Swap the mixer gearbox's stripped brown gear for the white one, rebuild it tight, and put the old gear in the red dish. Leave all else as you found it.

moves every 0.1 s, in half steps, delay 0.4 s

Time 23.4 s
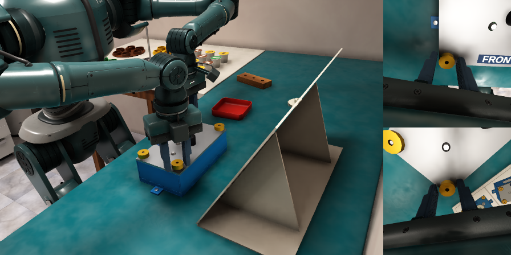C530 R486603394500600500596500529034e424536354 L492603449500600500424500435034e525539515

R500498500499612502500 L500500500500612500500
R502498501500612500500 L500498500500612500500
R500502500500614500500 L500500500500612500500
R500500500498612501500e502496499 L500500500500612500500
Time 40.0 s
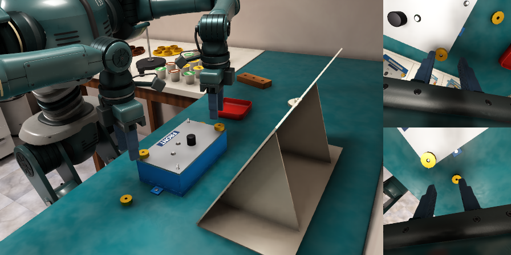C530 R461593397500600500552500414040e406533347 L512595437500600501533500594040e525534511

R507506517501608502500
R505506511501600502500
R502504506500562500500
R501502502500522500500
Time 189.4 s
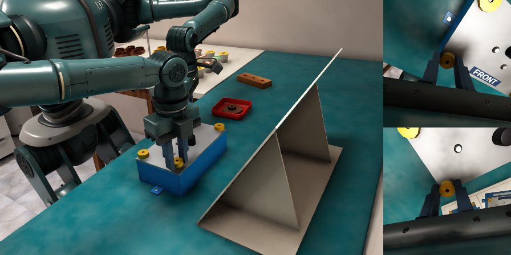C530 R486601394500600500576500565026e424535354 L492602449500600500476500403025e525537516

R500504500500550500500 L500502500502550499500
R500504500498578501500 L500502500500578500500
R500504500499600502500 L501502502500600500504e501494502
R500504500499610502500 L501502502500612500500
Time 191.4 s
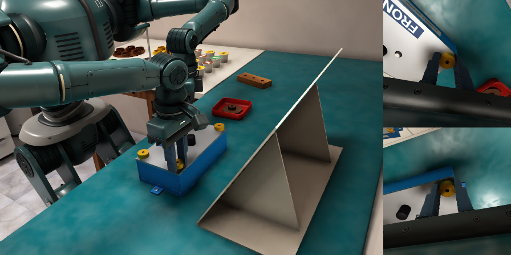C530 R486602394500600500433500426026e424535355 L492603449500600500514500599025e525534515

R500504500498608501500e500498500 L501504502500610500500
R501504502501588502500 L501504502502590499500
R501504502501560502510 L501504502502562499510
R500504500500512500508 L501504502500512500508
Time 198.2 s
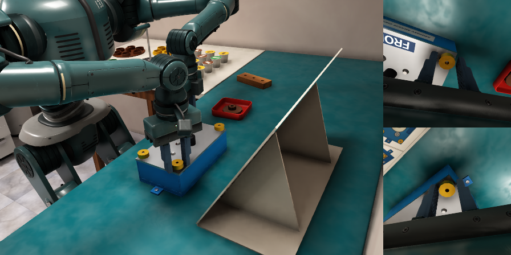C530 R486603394500600500421500439034e424535355 L492604449500600500535500594034e525535515

R500500500502388499500 L500500500500392500500
R500500500502388499500 L500500500500392500500
R500500500502388499500 L500500500500390500500e501498502
R500500500499386498500 L500500500500390500500
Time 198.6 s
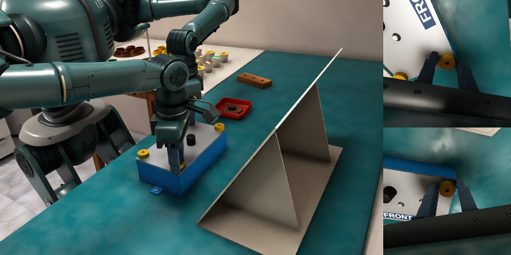C530 R486603394500600500492500400034e424536355 L492604449500600500457500590034e525535515

R500500500499386498500 L500500500499392498500
R500502500502388499500 L500500500500392500500
R500500500502388499500e498496499 L500500500500392500500
R500500500500388500500 L500500500500390500500
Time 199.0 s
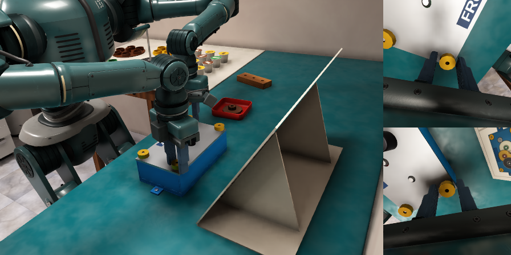C530 R486603394500600500568500427034e424536355 L492604449500600500405500531034e525536515

R500500500499388498500 L500500500500390500500e500502500
R500500500502388499500 L500500500500392500500
R499500498502388499500 L500500500500392500500
R500500500500388500500 L500500500500390500500
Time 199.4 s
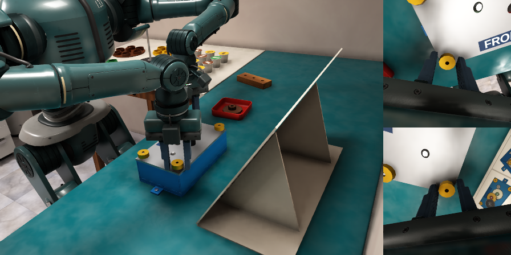C530 R486603394500600500600500502034e424536355 L492604449500600500412500453034e525537515

R500500500499386498500 L500500500500390500500e499502496
R501500502502386499500e498496499 L500500500500392500500
R500500500502392499500 L500500500500396500500
R500500500500412500500 L500500500500414500500
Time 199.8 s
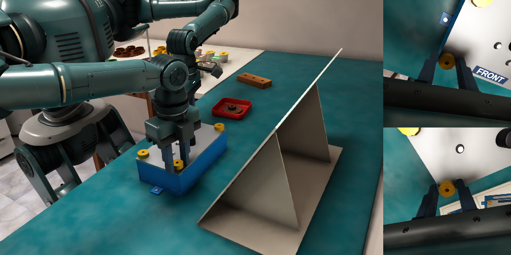C530 R486603394500600500566500575034e424536354 L492604449500600500473500404034e525538515

R500500500500438500488 L500500500500440500487
R500500500500488500500 L500500500500488500500
R500500500500536500500 L500500500500536500500
R500500500500576500500 L500500500500576500500e499494496
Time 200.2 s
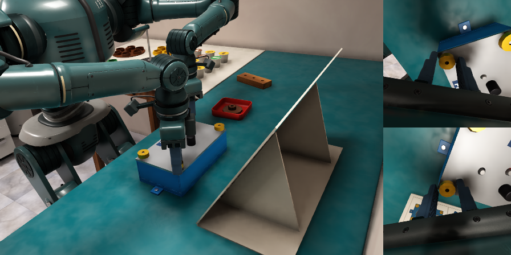C530 R486603394500600500490500599034e424536355 L492604449500600500550500413034e525539515

R500500500498600501500 L500500500500600500500
R500500500498610501500 L500502500500610500500
R500500500499612502500e500496500 L500502500500614500500e501492498
R500500500501612502500 L500502500500614500500
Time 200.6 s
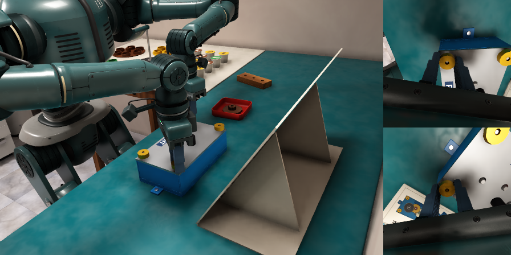C530 R486603394500600500476500597026e424536355 L492604449500600500561500421026e525540516

R500500500498612501500 L500502500500612500500
R500500500498614501500 L500502500500612500500
R500500500499614502500 L500502500500612500500e499494498
R500502500501612502500 L500502500500612500500
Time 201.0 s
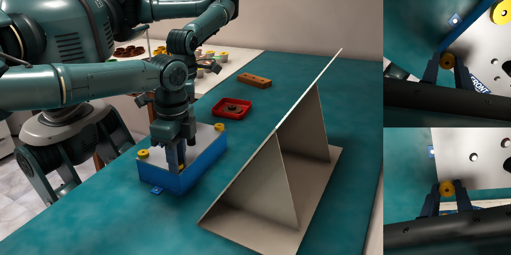C530 R486603394500600500551500586026e424536355 L492604449500600500487500401026e525538515

R500502500501612502500e500494500 L500502500500612500500
R500502500499612502500 L500502500500614500500
R500502500499612502500 L500502500500614500500
R500502500501614502500 L500502500500612500500
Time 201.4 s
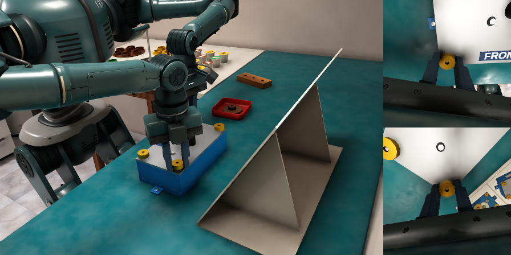C530 R486603394500600500598500519026e424536354 L492604449500600500418500443026e525537515

R500502500500614500500 L500502500500612500500
R500502500499612502500e500496500 L500502500500612500500e500490500
R502502499499612502500 L500502500500612500500
R502502499499612502500 L500502500500614500500
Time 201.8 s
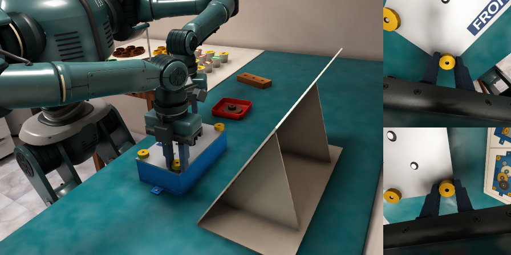C530 R486603394500600500581500441026e424536355 L492604449500600500403500522026e525536515

R502502499498612501500 L500502500500614500500
R502502499498612501500 L500502500500612500500
R502502499498614501500e498494499 L500502500500612500500
R502502499498614501500 L500502500500612500500
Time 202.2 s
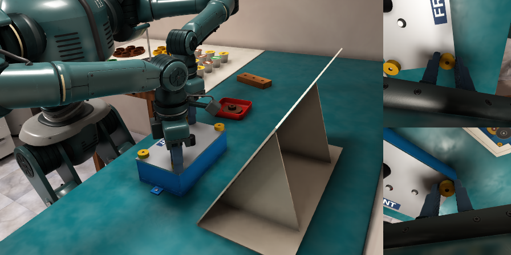C530 R486603394500600500510500401026e424535355 L492604449500600500450500587026e525535515

R502502499498612501500 L500502500500612500500e499492498
R502502499499612502500 L500502500502614499500
R500502500499612502500 L500502500502614499500
R500502500499612502500 L500502500500612500500
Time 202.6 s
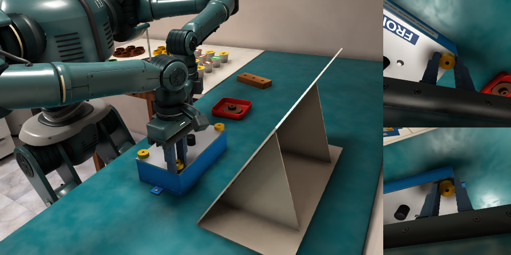C530 R486603394500600500426500433026e424535355 L492604449500600500541500591026e525535515

R500502500499608502500e500496500 L500502500500608500500
R500502500501590502500 L500502500500590500500
R500502500501566502500 L500502500500566500500
R500500500501536502500 L500502500500534500500
